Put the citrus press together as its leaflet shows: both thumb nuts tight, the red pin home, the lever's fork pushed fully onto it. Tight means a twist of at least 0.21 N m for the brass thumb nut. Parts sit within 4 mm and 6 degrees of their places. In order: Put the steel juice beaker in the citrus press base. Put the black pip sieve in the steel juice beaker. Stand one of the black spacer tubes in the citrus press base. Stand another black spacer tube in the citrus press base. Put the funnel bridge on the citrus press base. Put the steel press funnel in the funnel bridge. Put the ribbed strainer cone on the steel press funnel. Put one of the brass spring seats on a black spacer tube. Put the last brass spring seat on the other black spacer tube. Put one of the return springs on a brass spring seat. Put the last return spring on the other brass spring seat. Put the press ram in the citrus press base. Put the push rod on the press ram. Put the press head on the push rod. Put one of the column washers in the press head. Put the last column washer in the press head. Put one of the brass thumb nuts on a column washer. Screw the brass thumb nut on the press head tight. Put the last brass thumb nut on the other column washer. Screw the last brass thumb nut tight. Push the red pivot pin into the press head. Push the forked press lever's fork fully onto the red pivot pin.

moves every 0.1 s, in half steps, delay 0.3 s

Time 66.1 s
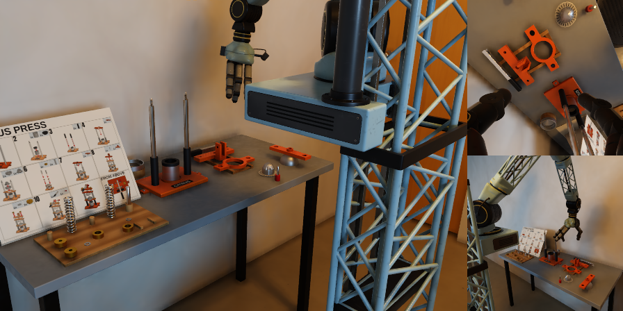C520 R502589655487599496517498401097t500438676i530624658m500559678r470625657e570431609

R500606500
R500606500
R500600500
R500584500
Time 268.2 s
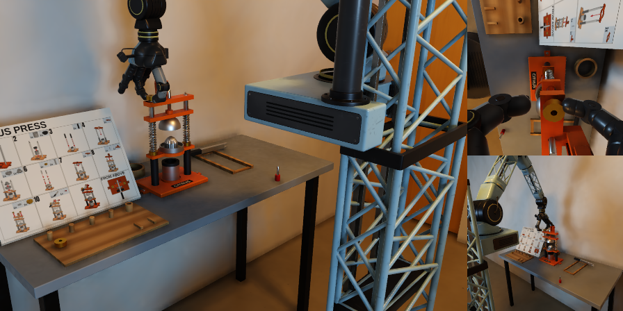C520 R440582602500600500434500575040t500469658i530625657m500533661r470625657e501423559

R492500529m500490497e490510507
R461500551m500490497
R464500533m500497499
R485500497m500502501
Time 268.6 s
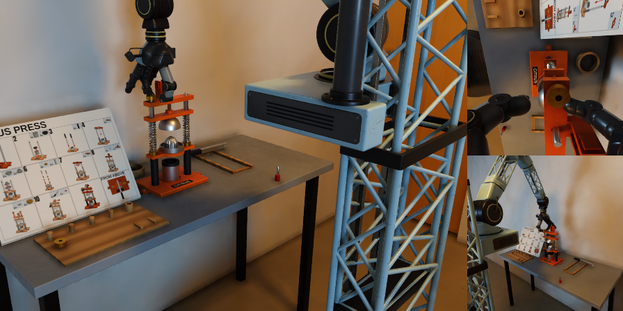C520 R445582605500600500434500575041t500469658i530625657m500533661r470625657e503422561

R490496476m500504501
R483500473t500503499
R478502479t500503499
R475500487t500504499
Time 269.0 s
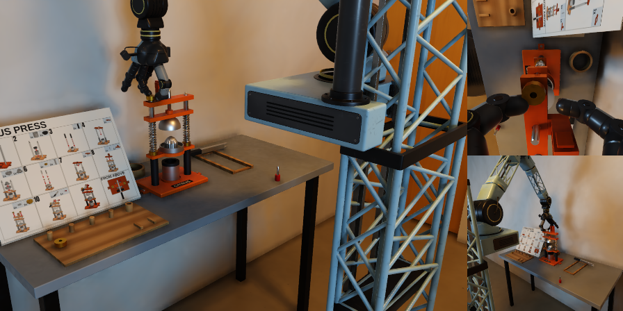C520 R439582610500600500434500575035t500467658i530625657m500525659r470625657e499425563

R470498493
R475498497t500505499
R512500474
R545500451t500504499
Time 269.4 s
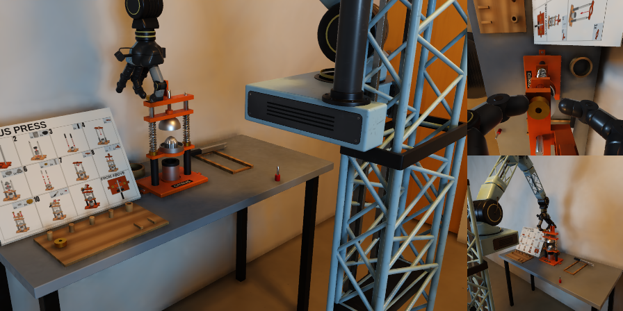C520 R436582606500600500434500575038t500467658i530625657m500528660r470625657e498426560

R541498468t500501499
R518498503t500499500
R510502524t500498500
R516500526m500496499
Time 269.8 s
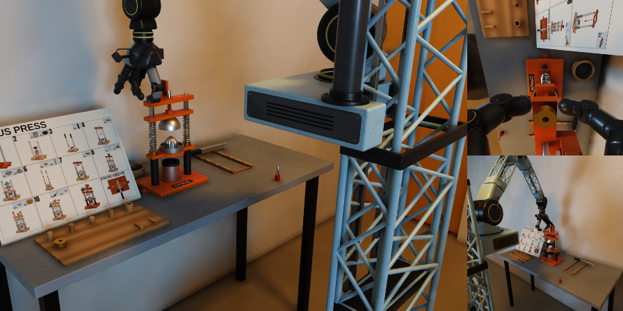C520 R437582600500600500434500575034t500471658i530625657m500528660r470625657e499424557

R523500519
R527502514m500494499
R530500507m500492498
R524498500m500491498
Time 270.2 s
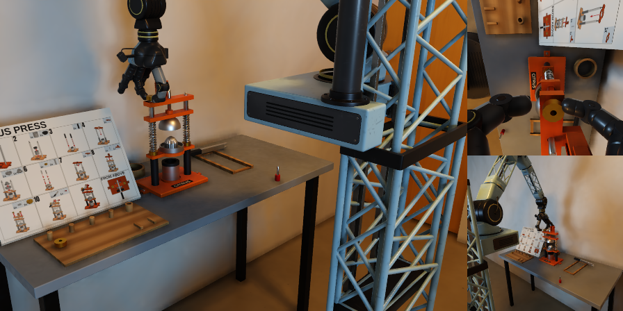C520 R439582602500600500434500575039t500470657i530625657m500532661r470625657e500423558

R504500508m500490497
R481502516m500488496
R470500508m500491496
R471498492m500495498
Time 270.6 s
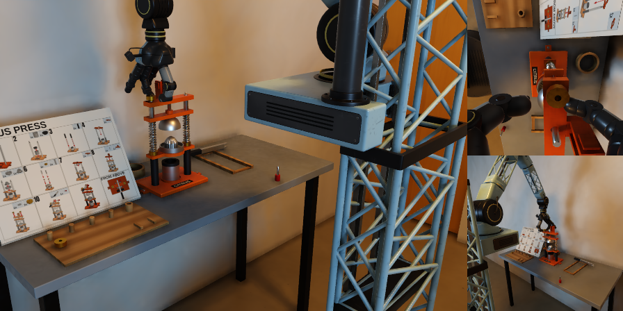C520 R444582605500600500434500575042t500470657i530625657m500534662r470625657e503422560

R483498490m500498499
Rm500499500
R498502499m500500501
Rm500501500
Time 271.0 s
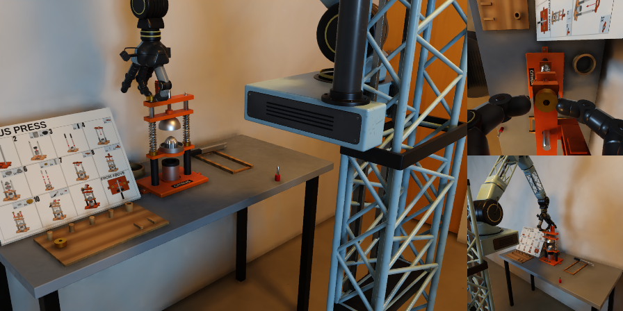C520 R440582606500600500434500576031t500469658i530625657m500524658r470625657e500424560

Rm500502500
Rm500502500
R502500501500488500500t500499500m500503501
R502500501500470500500m500503501
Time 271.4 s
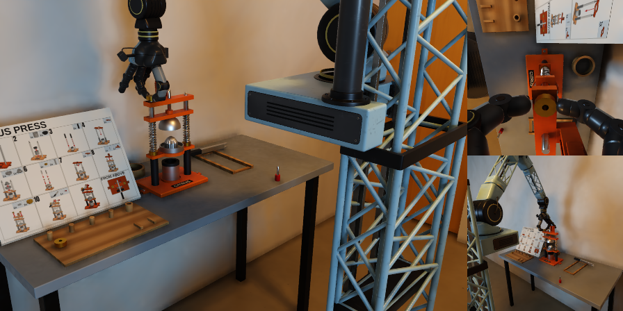C520 R439582605500600500434500575032t500470658i530625657m500525659r470625657e499424560

R502500501500450500500m500503501
R502500501500436500500
R503500500502430501500
R503500500502428501500
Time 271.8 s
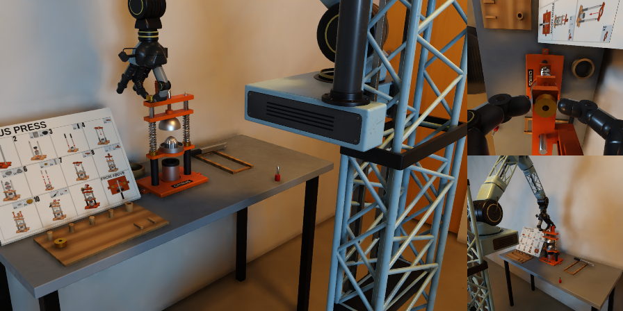C520 R439582605500600500427500568035t500469657i530625657m500527659r470625657e500424561

R503498500500426500500
R501500498500426500500
R500500500500428500500
R503500500500430500500
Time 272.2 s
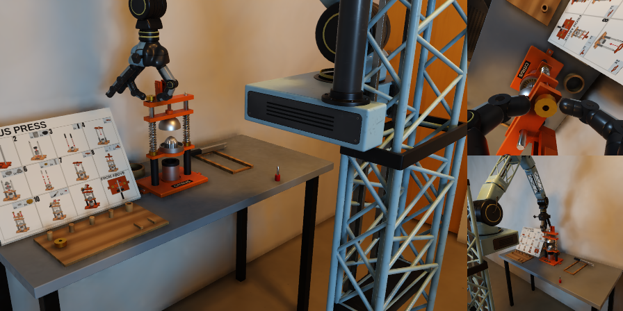C520 R439582605499600500403499523037t500469657i530625657m500529660r470625657e504424567

R502500501500436500500
R502500501500450500500
R500500500500468500500
hold
